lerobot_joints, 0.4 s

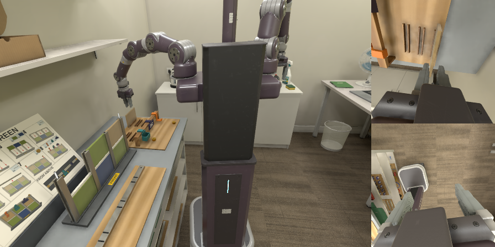R joints 35 17 18 125 0 19 -36, 297 -355 333, 0 0 -100, 0 -100 0, 94. L joints 53 75 16 45 13 41 107, 416 599 154, 16 -3 -99, 19 98 0, 20. Torso joints 918. Base. Camera -906 161 683, 88 3 -47, 1 -100 -5
{"right_j1.pos": 35.4, "right_j2.pos": 17.4, "right_j3.pos": 18.4, "right_j4.pos": 125.4, "right_j5.pos": 0.2, "right_j6.pos": 18.9, "right_j7.pos": -35.6, "right_grip.pos": 100, "left_j1.pos": 52.6, "left_j2.pos": 74.9, "left_j3.pos": 16.1, "left_j4.pos": 44.9, "left_j5.pos": 13.1, "left_j6.pos": 40.8, "left_j7.pos": 106.5, "left_grip.pos": 21, "t1.pos": 918.4, "forward.pos": 0.0, "left.pos": 0.0, "turn_left.pos": 0.0}

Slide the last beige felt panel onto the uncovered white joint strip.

{"right_j1.pos": 35.4, "right_j2.pos": 17.4, "right_j3.pos": 18.4, "right_j4.pos": 125.3, "right_j5.pos": 0.1, "right_j6.pos": 18.9, "right_j7.pos": -35.4, "right_grip.pos": 100, "left_j1.pos": 52.6, "left_j2.pos": 75.2, "left_j3.pos": 16.3, "left_j4.pos": 44.8, "left_j5.pos": 13.5, "left_j6.pos": 40.0, "left_j7.pos": 106.1, "left_grip.pos": 21, "t1.pos": 918.4, "forward.pos": 0.1, "left.pos": 0.0, "turn_left.pos": 0.0}
